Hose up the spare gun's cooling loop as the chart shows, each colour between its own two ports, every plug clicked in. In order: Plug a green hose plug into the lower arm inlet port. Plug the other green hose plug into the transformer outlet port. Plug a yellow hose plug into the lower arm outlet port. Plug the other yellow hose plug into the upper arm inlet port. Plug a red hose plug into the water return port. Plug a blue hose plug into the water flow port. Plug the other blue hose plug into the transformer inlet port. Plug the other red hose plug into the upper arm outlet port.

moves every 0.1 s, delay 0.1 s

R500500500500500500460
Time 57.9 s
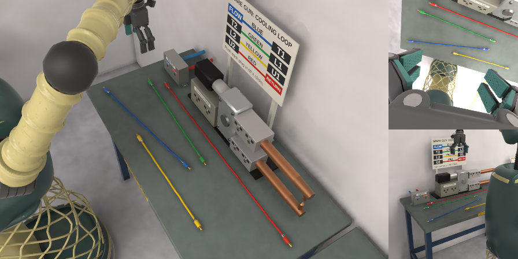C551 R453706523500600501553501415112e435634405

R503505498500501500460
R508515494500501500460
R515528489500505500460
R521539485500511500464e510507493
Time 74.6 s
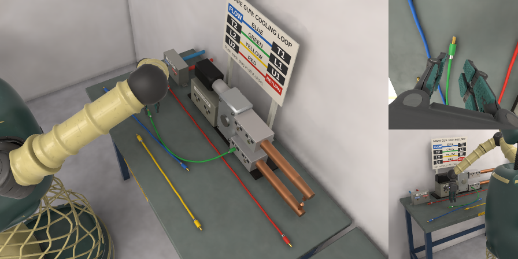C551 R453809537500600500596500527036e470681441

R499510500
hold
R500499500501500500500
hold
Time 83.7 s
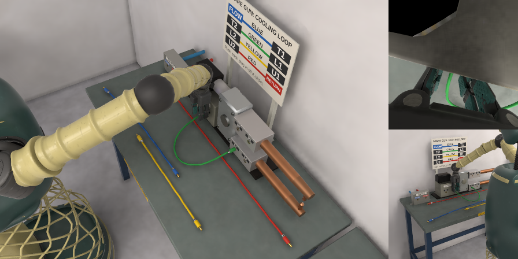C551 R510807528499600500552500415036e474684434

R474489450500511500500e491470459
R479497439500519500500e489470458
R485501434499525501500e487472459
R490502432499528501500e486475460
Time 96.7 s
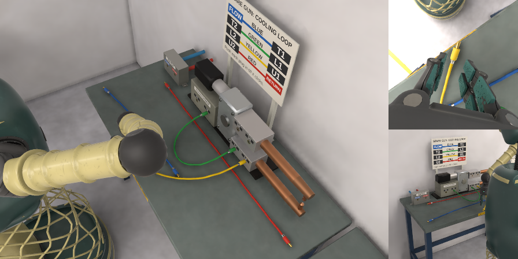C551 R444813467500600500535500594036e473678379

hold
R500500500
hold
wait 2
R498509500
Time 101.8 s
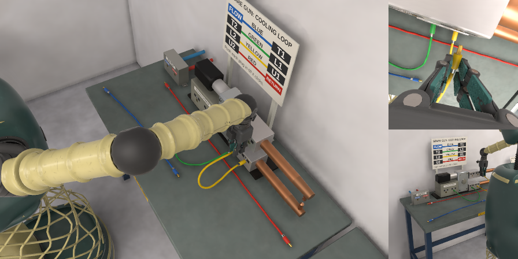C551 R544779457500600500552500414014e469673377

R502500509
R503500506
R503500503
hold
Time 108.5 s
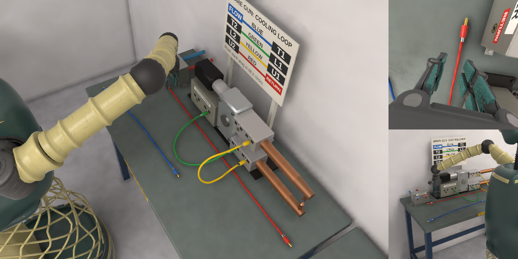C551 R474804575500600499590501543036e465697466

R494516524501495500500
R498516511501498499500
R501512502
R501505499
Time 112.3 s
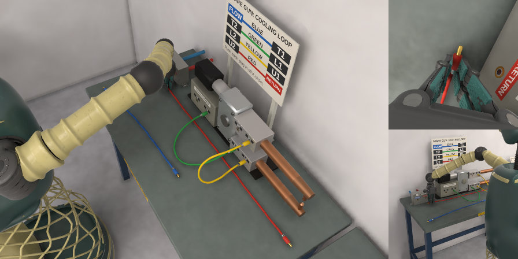C551 R468819585500600500586500551014e462708477

R489488497499524501500e494484499
R490493499499533501500e491487504
R490495500499536500500e488485507
R489495501499537500500e486484509
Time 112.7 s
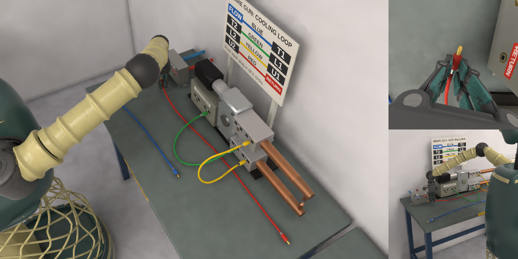C551 R463814583500600500598500519014e459700477

R489495502499537500500e485484509
R490496502499537500500e485486509
R498497504499537500500e485489510
R505498506500537500500e488494510
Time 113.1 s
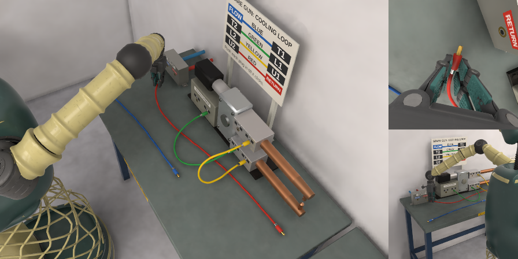C551 R459812583499600499593500464014e453693481

R509499507500537500500e489497510
R511499507500535500500e489497510
R511499507500523499500e494502508
R510499506500511499500e498504505
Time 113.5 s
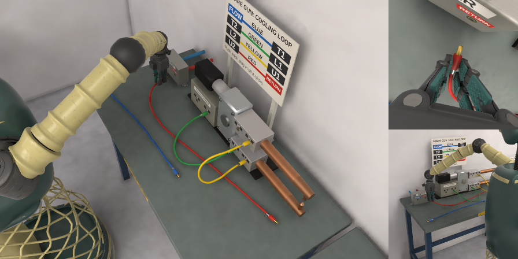C551 R462811586498600500560501420014e448691485

R506500503
hold
hold
hold
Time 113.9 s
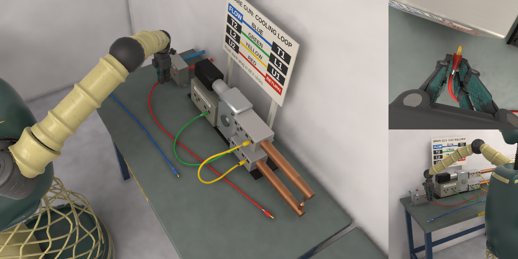C551 R465811588499600500552500414014e447692486

R501500505
R502500509
R503500510
R504499508
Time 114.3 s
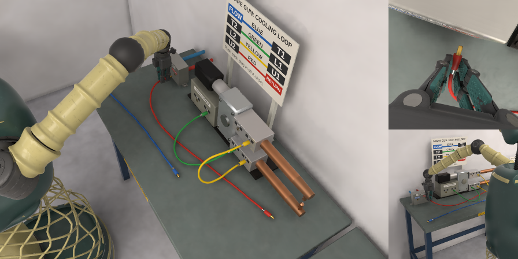C551 R465811590499600500552500415014e447694488

R504499506
R503500503
R502500501
hold
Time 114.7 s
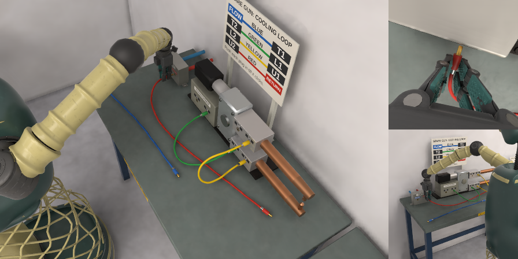C551 R467811593499600500552500415014e446696489

hold
R501501501
R503502502
R503503503
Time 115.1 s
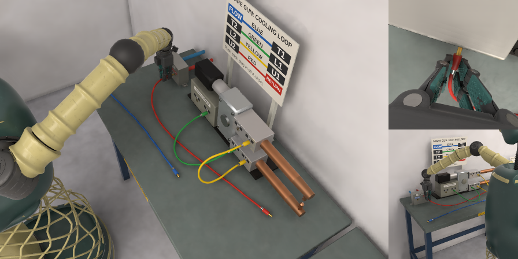C551 R468811593499600500552500415014e446697489

R504504503
R506502504
R506499504
R505500504500500500500
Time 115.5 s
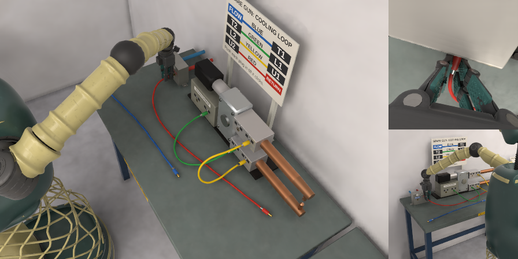C551 R469812594499600499552500414014e447699490

hold
hold
hold
R501500501
R504500503
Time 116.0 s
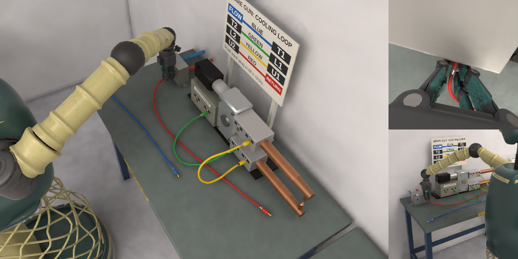C551 R470812595499600499552500414014e447700491

R507500504
R509500506501500499500
R511500507502500498500
R510500506
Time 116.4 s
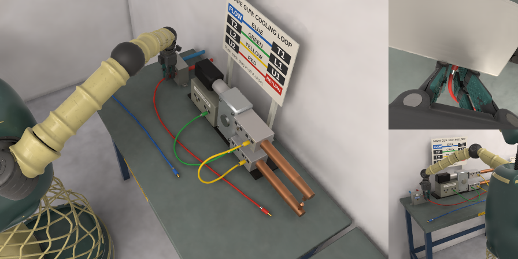C551 R471812595499600499551500414014e447702492

R508500505
R505500504
R502500502501500499500
R500499500
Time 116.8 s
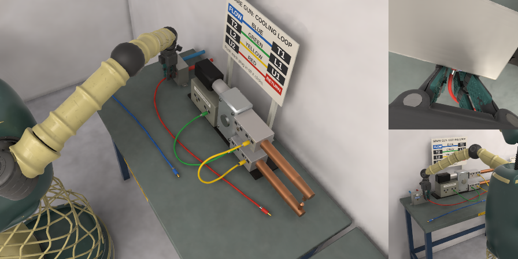C551 R472812596499600499551500414014e446702492

R498499499
R498499499500500500500
R498499499
hold
hold
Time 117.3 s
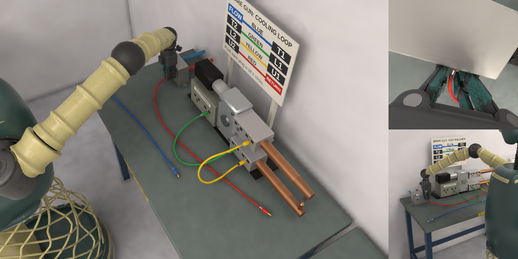C551 R472812596499600500552500414014e446701492

R498499499500500500521
hold
hold
hold
hold
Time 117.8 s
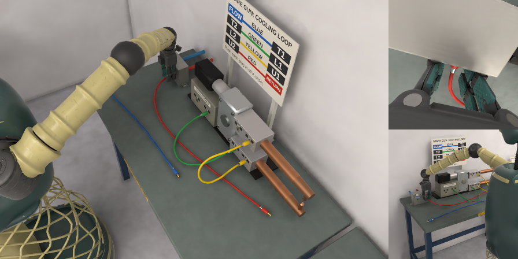C551 R471812595500600500552500414035e446700491

hold
R498494499e502498497
R494485497
R484481493500497500500
R468481490500492500500
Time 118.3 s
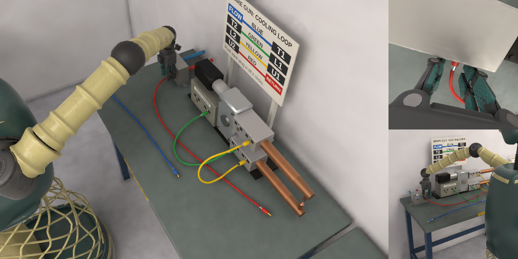C551 R470809595499600500552500414035e447698490

R458487489500484500500
R456495489500475501500e498483492
R456501489499469501500e502491492
R456502490500466501500e502493494
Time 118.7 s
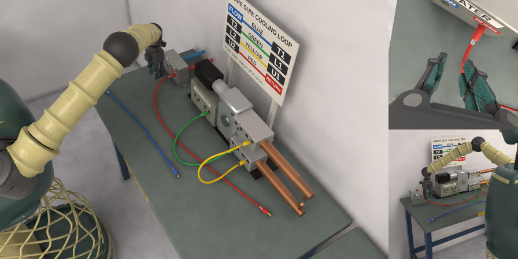C551 R454804590500600500570500429035e444687486

R454502491500466501500e500494496
R454501490500466501500e500496497
R455502490500466501500e500497498
R457502490500467500500e500498499
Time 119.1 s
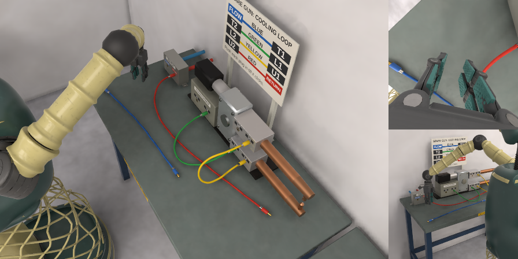C551 R434805586500600500596500474035e444684484

R456502490500467500500
R455501490500466501500
R456501491500467501500e499502502
R458502491500468501500e499505504
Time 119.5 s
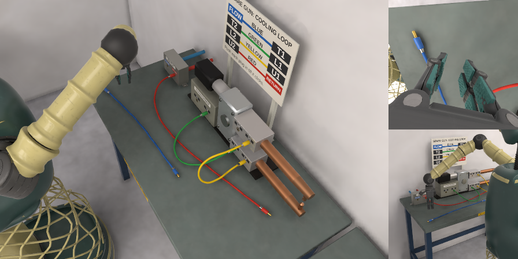C551 R415806581500600500597500525035e443683484

R463505491500472501500e499506505
R469509493500478500500e498507507
R479513495500485500500
R491515498500492501500
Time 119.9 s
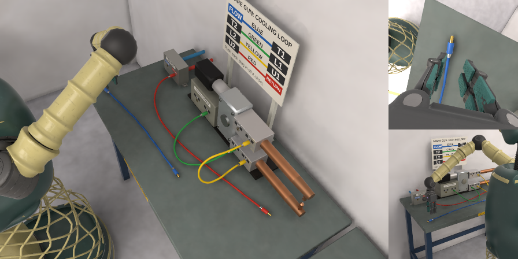C551 R398808577500600500578500563035e442685487

R499512500500497501500
hold
hold
R499500500
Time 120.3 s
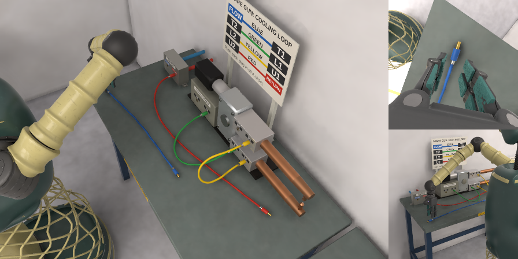C551 R396813577500600500573500569035e442688489

hold
hold
R500508500
R500517500
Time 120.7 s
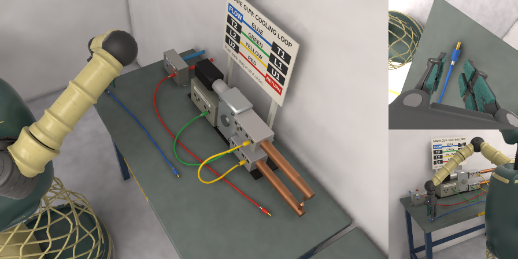C551 R396813577500600500573500569035e442688489

R500520500
R500517500
R499512500e500507504
R500508500e501506503
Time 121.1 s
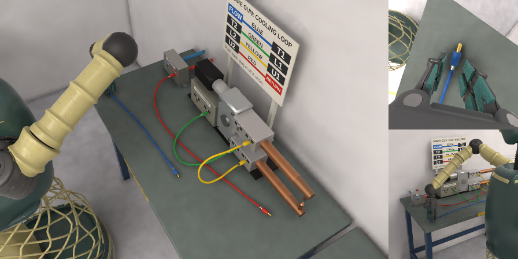C551 R396820577499600500573500569035e441692491

Re501503501
R500502500
hold
hold
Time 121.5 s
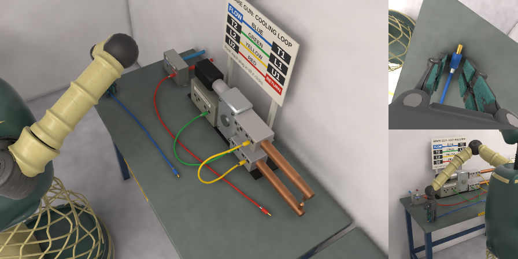C551 R396823577500600500573500569035e441693492

R500499500500501500465
hold
hold
hold
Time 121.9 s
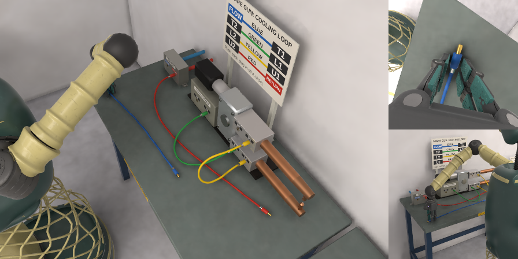C551 R396823577500600500573500568015e441693492

R500498500
R501488500
R504478502500503500500
R517478507500513500500e502490492
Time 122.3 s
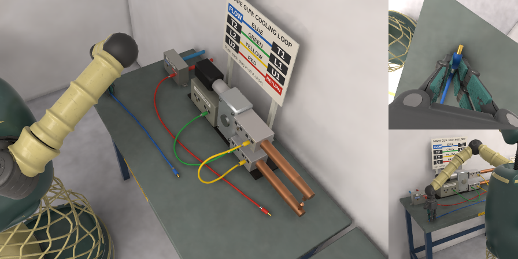C551 R396821577500600500573500568014e441692492

R530484514499524500500e503495494
R536492517499532500500e501499498
R537497518500535499500e498499501
R537498517500536499500e496500504
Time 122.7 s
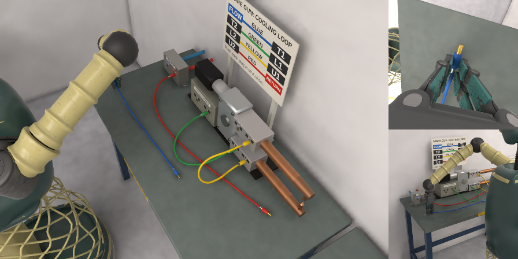C551 R407813582499600499591501541014e442689489

R537497517500537499500e495500505
R538498517500537499500e496502505
R538498517500537499500e496504506
R538498517500537499500
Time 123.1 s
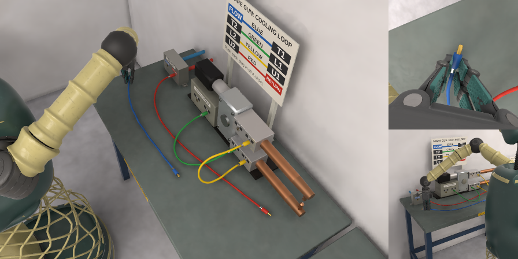C551 R424813590499600499599500486014e441690491

R537498517500536499500
R536498518500536499500
R536498518500535499500e496512509
R532498516500528499500
